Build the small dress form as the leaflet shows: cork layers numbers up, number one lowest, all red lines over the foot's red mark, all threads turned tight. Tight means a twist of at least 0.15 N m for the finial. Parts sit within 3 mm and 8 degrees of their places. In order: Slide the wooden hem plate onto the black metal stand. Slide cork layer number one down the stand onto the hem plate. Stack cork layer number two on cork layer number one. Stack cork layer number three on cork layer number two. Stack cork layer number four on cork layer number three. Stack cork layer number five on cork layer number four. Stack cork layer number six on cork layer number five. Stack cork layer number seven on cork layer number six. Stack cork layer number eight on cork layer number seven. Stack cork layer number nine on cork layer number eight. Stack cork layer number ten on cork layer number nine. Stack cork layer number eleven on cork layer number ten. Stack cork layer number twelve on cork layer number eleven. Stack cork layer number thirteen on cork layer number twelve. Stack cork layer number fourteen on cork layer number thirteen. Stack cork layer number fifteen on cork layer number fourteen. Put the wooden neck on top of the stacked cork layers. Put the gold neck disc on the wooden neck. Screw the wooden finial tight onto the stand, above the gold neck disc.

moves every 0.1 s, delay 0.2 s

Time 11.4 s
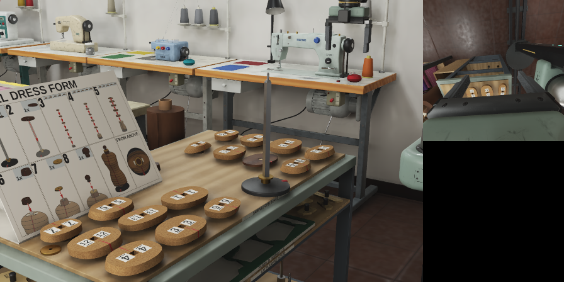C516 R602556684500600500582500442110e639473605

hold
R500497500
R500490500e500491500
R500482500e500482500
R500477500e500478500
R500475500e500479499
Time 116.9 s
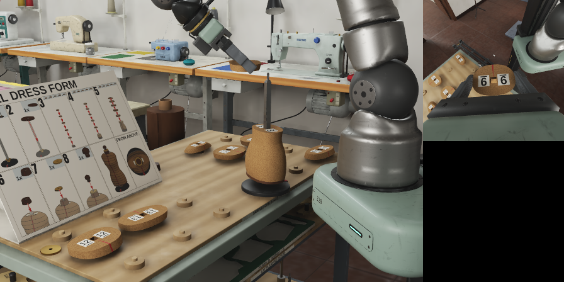C516 R521546556572569513518500402090e550462522

R523511518500487502500
R516514512500491502500
R509510506500495501500
R503505502
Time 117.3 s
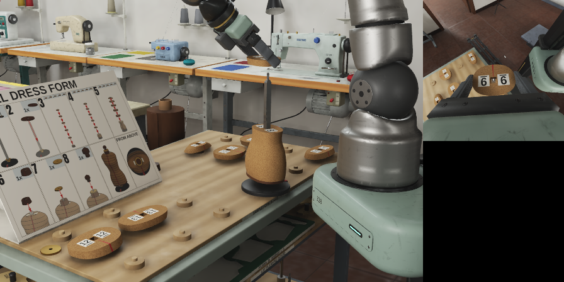C516 R531548566566570527539500408090e559458514

R501502500
hold
R500500500
hold
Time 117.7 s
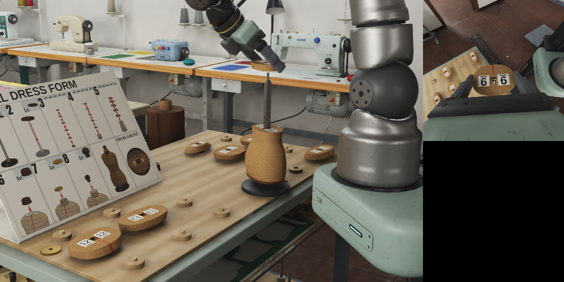C516 R533550567565570529541500409090e560457513

hold
R501504501
R502508502500500501500
R502511502
R501514501e498502510
R500515501
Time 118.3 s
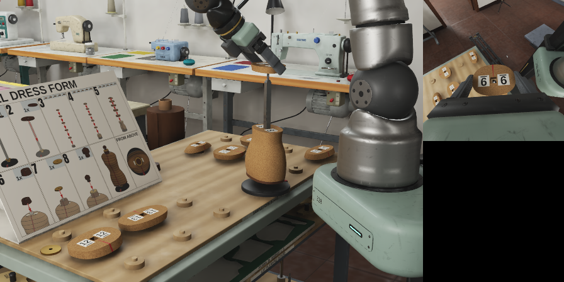C516 R533551567564571529541500409090e560458514

R500516500
R500519499
R500524500
R500532500
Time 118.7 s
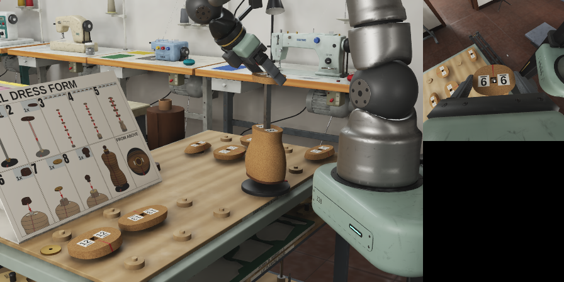C516 R533558568564571529541500409090e558459518

R500537500
R499536500500499500500
R499532500e486513523
R500525500
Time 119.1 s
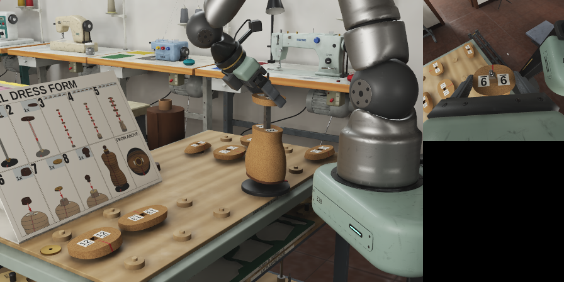C516 R534571568565571529541500409090e552463527

R500518500
R500510499
R500506500
hold
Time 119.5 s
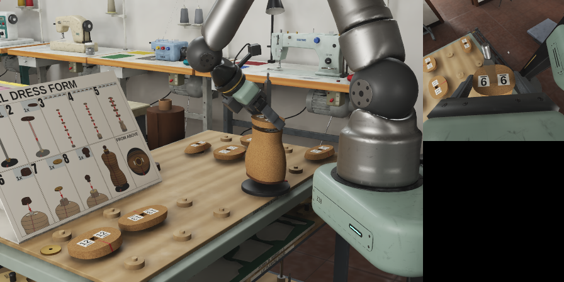C516 R533583568564571530542500409090e546468535

R500501500500500500512
hold
hold
hold
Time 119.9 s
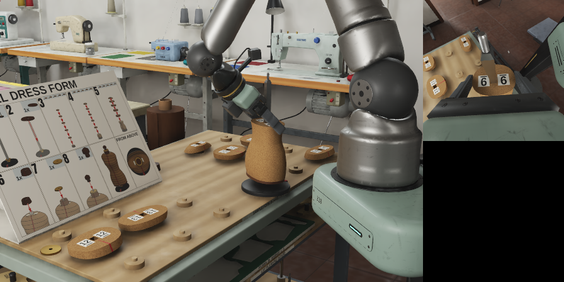C516 R533584567564571530542500409102e545469535

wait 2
R496495498
R491489496
R485485494
R481484496
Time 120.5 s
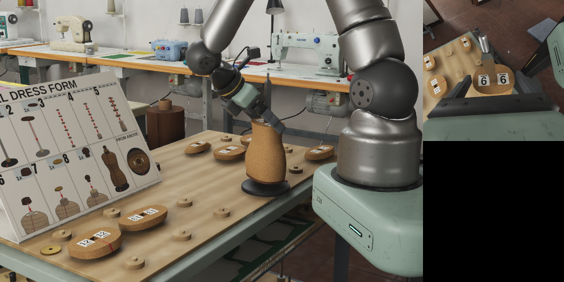C516 R532583567564571530542500409102e545468535

R476485506
R472488519500499500500
R472492538500497500500e492512518
R476496553500495500493e493516524
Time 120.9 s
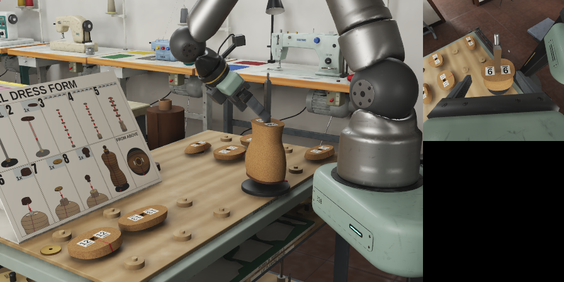C516 R523576568564571530542500409102e545467533

R486502561500492500500e495517525
R495508563501490500493e498516525
R504514563501489500500
R509520563500489500496
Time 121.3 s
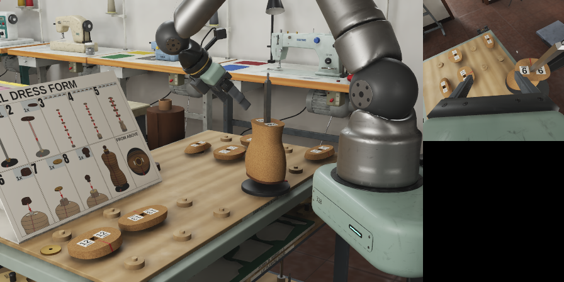C516 R514575591561571535550500413088e541474542

R513524560500488500500
R515526559501487500500e507519526
R516528557501488501500e509520527
R516529556500488501500e509522526
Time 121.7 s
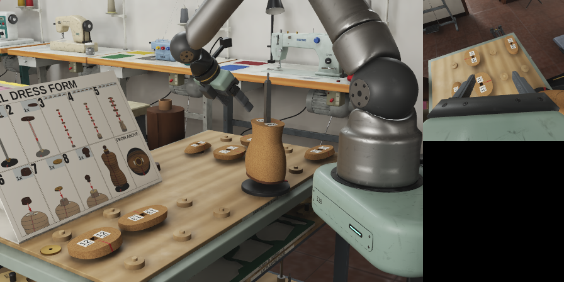C516 R518584617555571545564500423084e541481553

R516529555500488500500e508523525
R516528552500488500500e509524524
R514525544501490500500e508522520
R511522534501492501500
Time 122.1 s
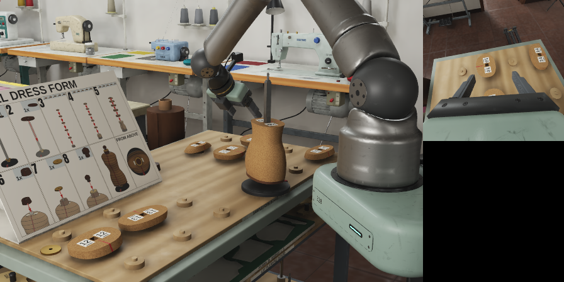C516 R524597642547571553576499435084e545491565

R507517522500494501500
R504513511
R501507504
hold
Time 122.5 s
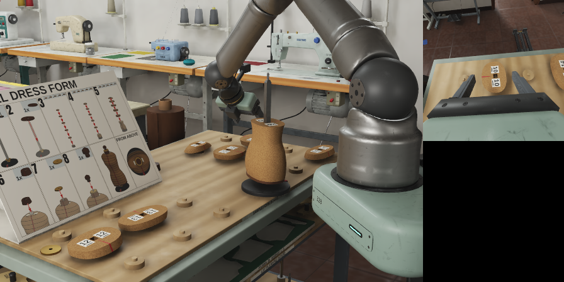C516 R528605655541571558582500443084e547500572

hold
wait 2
R503504503
R505509506
R507517508
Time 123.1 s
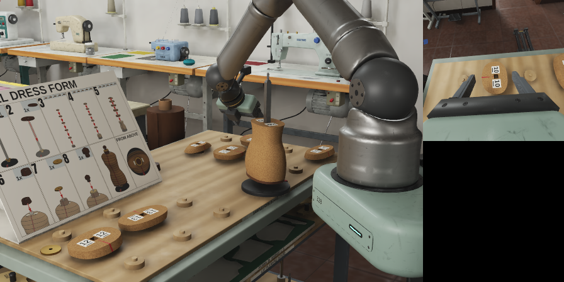C516 R528606656540571558582500443084e547501573

R507523508
R504522506
R502518503
R501512501e500509505
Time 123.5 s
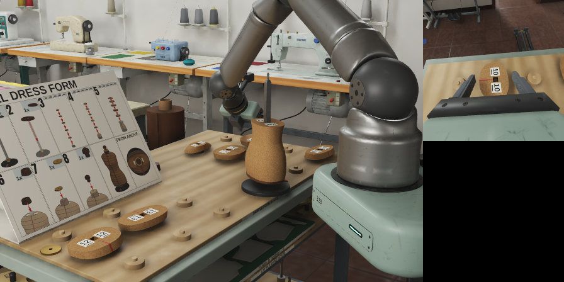C516 R531613659540571558582500443084e547506576

R500508500e501506503
Re501502501
R500501500500500500483
hold
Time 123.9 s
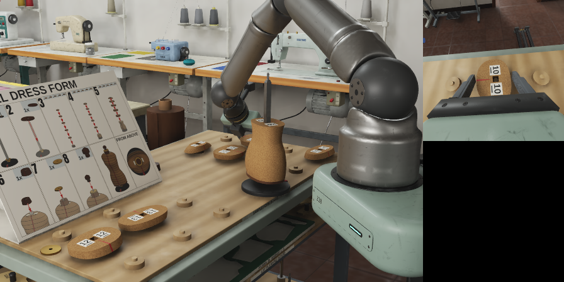C516 R531619660540571558582500443084e546511578

hold
hold
R500499500500500500492
R500494500
R500487499
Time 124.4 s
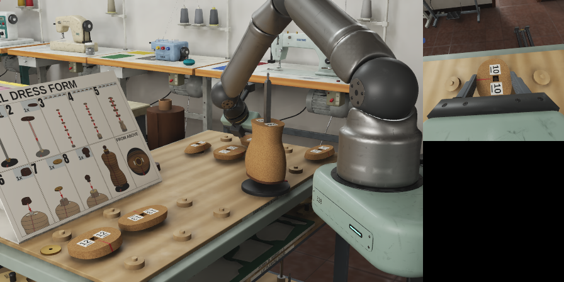C516 R531619660540571558582500443073e546511578

R500477498500501500500
R500469495500503500500
R501464484500510499500
R502461473501516499500e500476485
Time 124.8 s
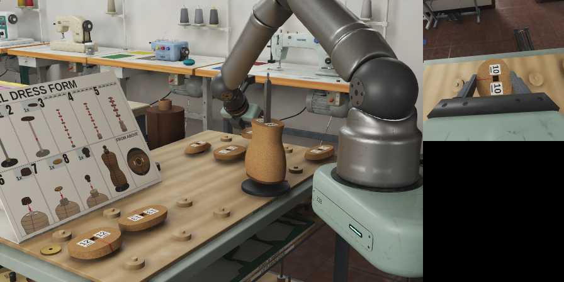C516 R531612659541571558581500442073e547507576

R502461465501521499500
R504463461500524499500
R503464460500524499500
R503464459500525498500
